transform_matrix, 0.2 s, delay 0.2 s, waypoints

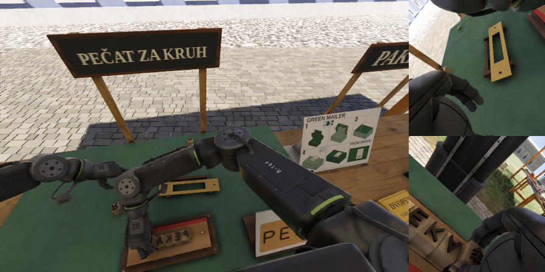R 237 133 66, -12 0 -99, -99 1 12, 23, tips 13 21 104, 20 56 105, 6 56 105, -9 35 47, -18 35 43. L 424 240 112, 0 0 -100, -36 93 0, 40, tips 13 -13 104, 20 -66 105, 5 -65 105, -8 -33 56, -18 -32 50. Base. Camera 133 -12 611, 68 -13 -73, -19 -98 0
right matrix: -0.005 -0.993 -0.119 0.237 -1.000 0.005 0.001 0.133 -0.001 0.119 -0.993 0.066; gripper: 0.023; thumb: 0.013 0.021 0.104; index: 0.020 0.056 0.105; middle: 0.006 0.056 0.105; ring: -0.009 0.035 0.047; little: -0.018 0.035 0.043
left matrix: -0.934 -0.358 0.001 0.424 -0.358 0.934 -0.001 0.240 -0.001 -0.002 -1.000 0.112; gripper: 0.040; thumb: 0.013 -0.013 0.104; index: 0.020 -0.066 0.105; middle: 0.005 -0.065 0.105; ring: -0.008 -0.033 0.056; little: -0.018 -0.032 0.050
base: 0.000 0.000 0.000

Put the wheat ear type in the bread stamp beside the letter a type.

right matrix: -0.006 -0.999 -0.044 0.238 -1.000 0.006 0.003 0.129 -0.003 0.044 -0.999 0.052; gripper: 0.008; thumb: 0.014 0.038 0.099; index: 0.019 0.049 0.103; middle: 0.005 0.047 0.102; ring: -0.009 0.035 0.048
left matrix: -0.934 -0.358 0.001 0.424 -0.358 0.934 -0.002 0.239 -0.001 -0.002 -1.000 0.112; index: 0.020 -0.065 0.105; little: -0.018 -0.033 0.049
base: 0.001 -0.001 0.000
